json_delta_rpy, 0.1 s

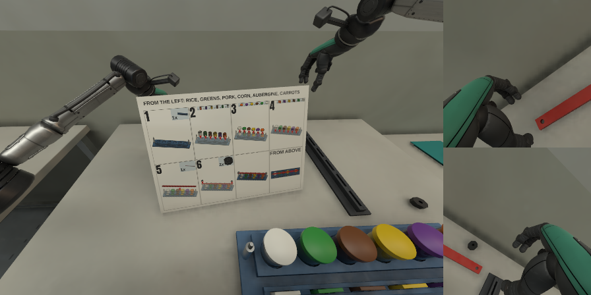R 659 -321 225, -1 0 -100, 100 1 -1, 56, tips 15 11 125, 24 82 125, 6 82 125, -10 40 66, -21 39 60. L 670 194 96, -1 0 -100, -100 1 1, 59, tips 15 -10 124, 24 -84 125, 6 -84 125, -10 -40 66, -21 -39 60. Base. Head -2 34. Camera 160 -4 413, 72 -3 -69, -4 -100 1

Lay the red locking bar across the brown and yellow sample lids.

{"right": {"position": {"x": 4.2, "y": 1.5, "z": -23.5}, "rotation": {"roll": 0.2, "pitch": -0.1, "yaw": 0.0}, "grip": 0.59}, "left": {"position": {"x": -0.3, "y": -0.6, "z": -2.5}}}
